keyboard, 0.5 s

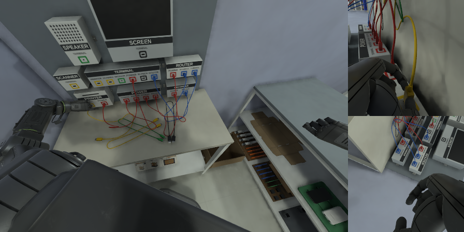R 495 339 221, 39 42 82, -90 0 43, 13, tips 15 22 90, 15 57 91, 6 36 62, -8 34 55, -18 33 50. L -529 543 486, -15 71 69, -99 -8 -13, 6, tips 16 -26 90, 18 -51 92, 6 -38 52, -8 -37 47, -18 -35 43. Base. Head 21 52. Camera 1458, 0 79 61, 100 0 0

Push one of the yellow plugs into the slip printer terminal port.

L> d7 w3 x6
